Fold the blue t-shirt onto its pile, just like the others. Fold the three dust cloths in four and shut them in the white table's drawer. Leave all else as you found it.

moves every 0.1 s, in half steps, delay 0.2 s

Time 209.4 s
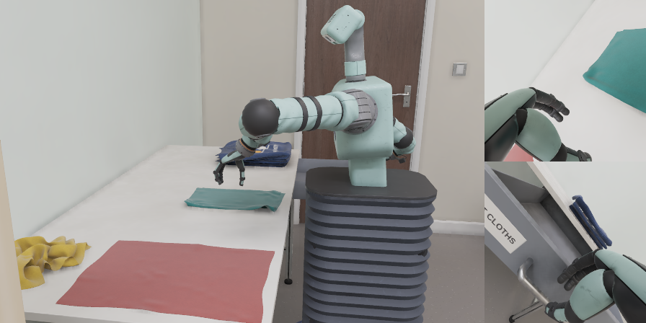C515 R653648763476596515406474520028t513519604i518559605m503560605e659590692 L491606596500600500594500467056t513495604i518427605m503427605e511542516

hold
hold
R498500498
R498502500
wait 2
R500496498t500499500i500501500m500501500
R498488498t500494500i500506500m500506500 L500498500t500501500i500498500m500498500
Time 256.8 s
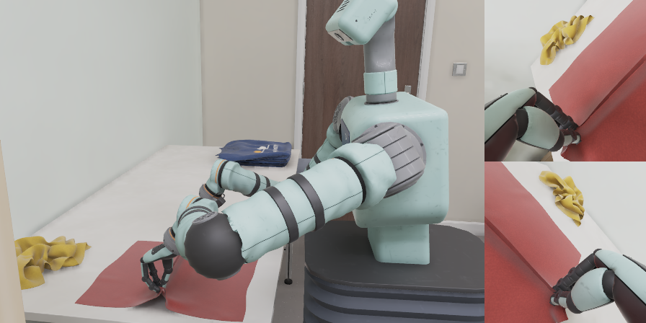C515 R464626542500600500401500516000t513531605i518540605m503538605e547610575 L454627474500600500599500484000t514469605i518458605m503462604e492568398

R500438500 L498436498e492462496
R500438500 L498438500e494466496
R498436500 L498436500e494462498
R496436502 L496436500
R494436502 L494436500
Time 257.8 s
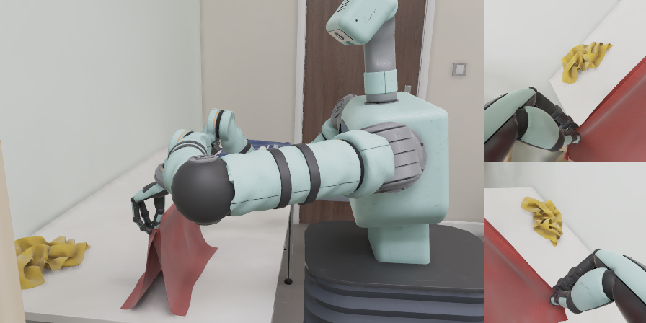C515 R461592543500600500401500516000t513531605i518540605m503538605e529603565 L450592475500600500599500484000t514469605i518458605m503462604e488547397

R462454507500500506500 L460456505500500506500
R454462510502500508500 L454464508500500506500
R450470510502500508500 L450470510500500508500
R448476510502500508500 L446476510502500508500
R448480510500500508500 L446480508502500508500
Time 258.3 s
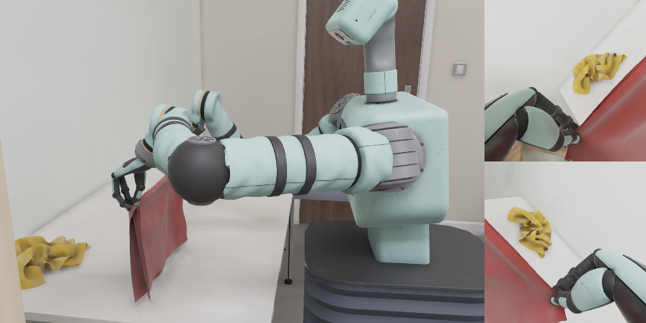C515 R450581544497600501401497516000t513531605i518540605m503538605e518593564 L439581476497600500599503484000t514469605i518458605m503462604e487541400

R448480510500500510500 L448482508500500508500m501512492
R456484508 L456484508500500508500
R470488507502500506500 L470488505
R484492505 L484492503502500504500
Lm501512492
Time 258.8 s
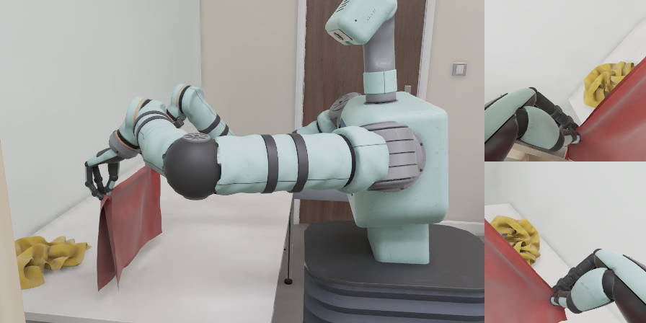C515 R436576547491600502402491516000t513531605i518540605m503538605e512584567 L425576479491600501598509484000t514469605i518458605m504462604e485541406

R502496500 L502498500500500502500
hold
hold
hold
hold
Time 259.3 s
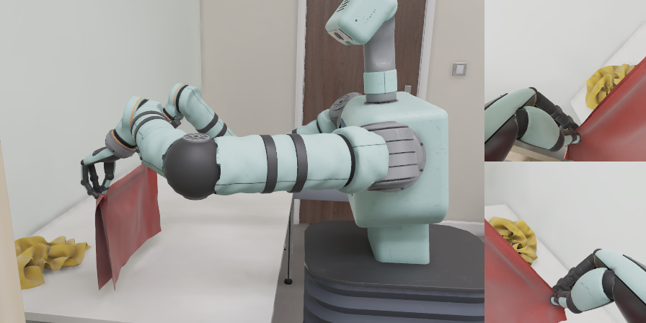C515 R434576547490599502402490516000t513531605i518540605m503538605e511583567 L423576479490599502598511484000t514469605i518458605m504462604e484541407

hold
hold
hold
hold
hold
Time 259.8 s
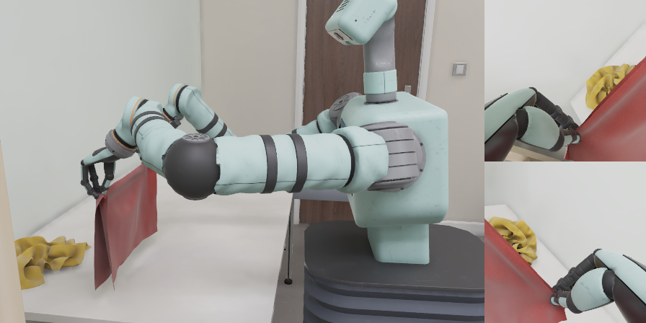C515 R434576547490599502402490516000t513531605i518540605m503538605e512583567 L423576479490599502598511484000t514469605i518458605m504462604e484541407

hold
hold
hold
hold
R498502504 L498502502
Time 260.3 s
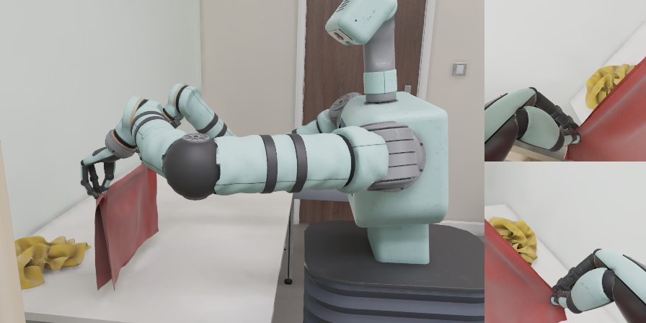C515 R434576547490599502402490516000t513531605i518540605m503538605e512583567 L423576479490599502598511484000t514469605i518458605m504462604e484541407

R492510506 L492510506
R486520513 L484520511
R483528517 L481530515
R488538512 L490536510
R502540506 L504540504
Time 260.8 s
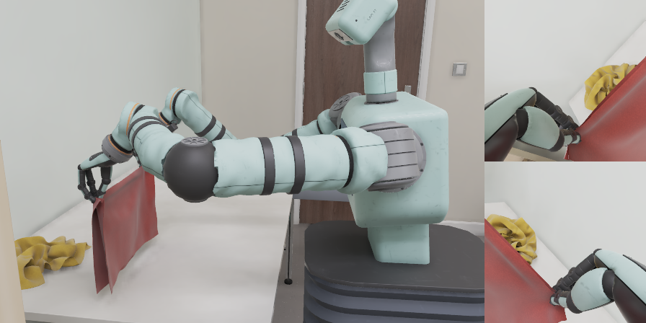C515 R431580549490599502402490516000t513531605i518540605m503538605e512583569 L420580481490599502598510484000t514469605i518458605m504462604e484543410

R522532497500500502500 L522532497
R538524493500500504500 L538524493500500504500
R548514492500500504500 L546514490
R550510492500500504500 L548510492500500504500
R548512492 L548510492500500504500
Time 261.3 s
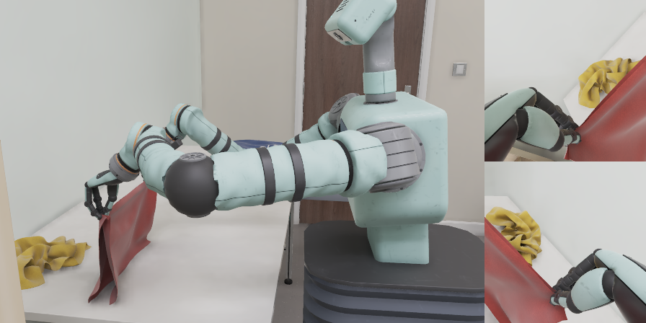C515 R435589549488599502402488516000t513531605i518540605m503538605e518589571 L424589481488599502598512484000t514469605i518458605m504462604e484549409

R546514492500500502500e530526511 L546516492500500502500
R544520492500500504500 L542520492502500502500e507508482
R542524494500500504500 L542524492502500504500
R540526495500500502500 L542526492500500504500
R538528495502500502500 L540528495500500504500
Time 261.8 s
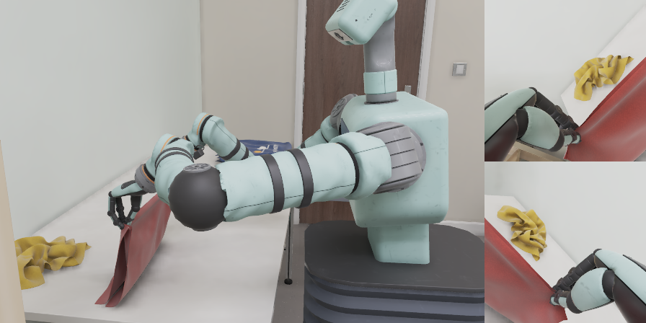C515 R446593547484599502403484516000t513531605i518540605m503538605e527598573 L435593480485599503598516485000t514469605i518458605m504462604e486551402

R536530495502500504500 L536530495
R536530495500500504500 L536532493500500502500
R536530495 L536532493500500504500
R536532495500500502500 L536530495
R536532493500500504500 L536532495500500502500
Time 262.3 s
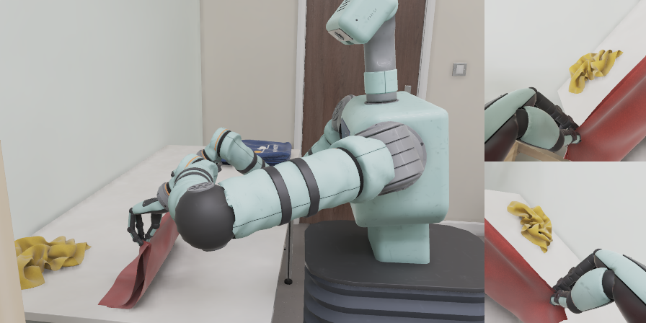C515 R457603546481598503403480516000t513531605i518540605m503538605e539605575 L446603478481598503597520485000t514469605i518458605m504462604e489557399

R536532495 L534532495500500504500
R534532495502500502500 L536532493500500504500
R534532495502500504500 L536532493500500504500e508522494
R536532495500500504500 L534532495
R536532495 L536532495500500502500
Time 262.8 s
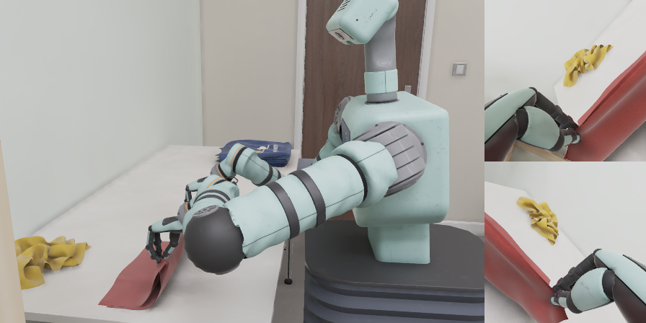C515 R467613544478597504404477516000t513531605i518540605m503538605e551610577 L456613476477597504596523485000t514469605i518458605m504462604e492565397

R536532495500500502500 L536530493500500504500
R536532495500500504500e543502514 L536532493500500504500
R536532495500500504500 L534532493500500504500
R536532495 L534532495
R536530495502500504500 L536530495500500504500
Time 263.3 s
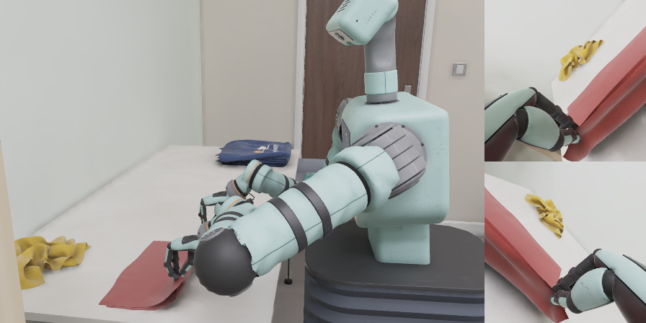C515 R476622543474597504405474516000t513531605i518540605m503538605e563613580 L465622475474596504595526485000t514469605i518458605m504462604e495573396

R536528495 L538528493e516526497
R538528493500500504500 L538528493502500504500e516524497
R538526493500500504500 L536526495502500504500e518526497
R530520495500500504500 L530520495500500504500e514520499
R518512497 L520512495e510512500
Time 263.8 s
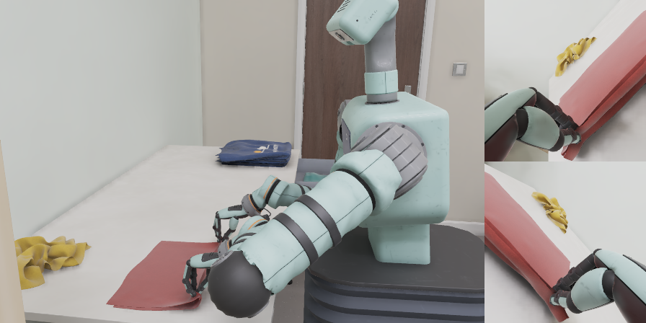C515 R486631541471596505406470515000t513531605i518540605m503538605e576613581 L475631473471596505594530485000t514469605i518458605m504462604e500581395

R510506500 L510504498
R504500500
hold
hold
hold
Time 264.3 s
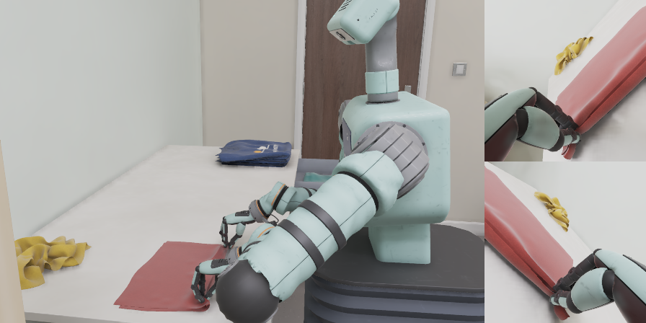C515 R489634541469595505406469515000t513531605i518540605m503538605e581613582 L478634473470595505594531485000t514469605i518458605m504462604e502584394

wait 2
Lt505458473
R502496500t505536479i496479487m501491493 L502496500t504465479i496523486m501507495
R504492500t501511495i499501499m500511500 L504494498t500490495i499501498m500488501
R504490500t500481500i501526501m500529501 L504492498t499519500i500473501m500470502
R504490500t500471500i500532500m500530501 L504490500t499529500i500468500m500467502
R504490500t500469500i499530499m500524500 L504490500t499531500i499471499m501476500
R506490500500500498500t500484499i499515499m500514499 L506490500t500516499i499487498m500487499
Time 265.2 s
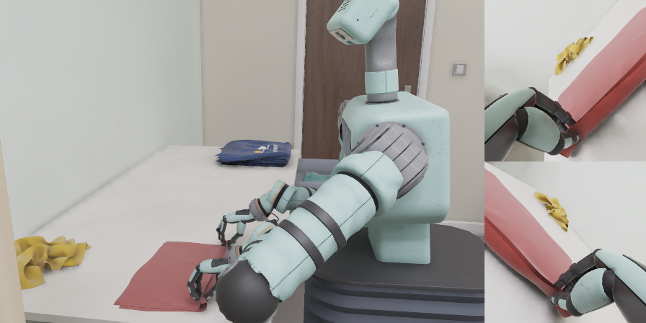C515 R489633541470595505406469515016t513526605i519554606m503556606e581613582 L478633473470595505594531485018t513474605i518445607m503443606e502584394

R506492498m500507499 L506490500m500495499
R504490498 L504490500m500498500
R504490498 L504492498500500498500
R504490500i500499500 L504492498
R504490500 L504490500i500501500
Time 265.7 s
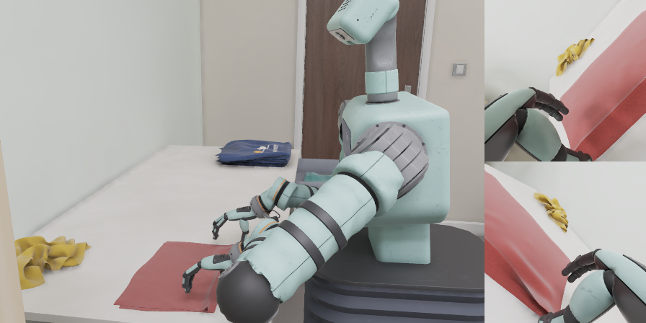C515 R490631541470595505406470515059t513504604i518576605m503575605e581613581 L479631473470595505594530485059t513496604i518425605m503425605e502584394

R504492500 L504490500
R504492498 L506490500
R504490498500498498500 L504490500
R502486498500496496500 L502486500498504498500
R496480498502494496500 L500480502496508496500
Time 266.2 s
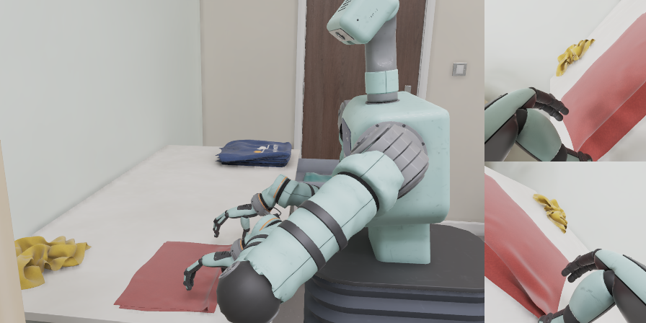C515 R491629540471596505406470515059t513503604i518575605m503575605e582613581 L480629472471595505594530485059t513497604i518425605m503425605e503584393

R486468499502488492500 L496468508496512492500e476462499
R478458495502482488500 L494460512494518488500e468446499
R472464491504474488500 L497464516494526490500
R467474487504470490500 L499474520494530492500
R467482487504468492500 L501484520494532492500
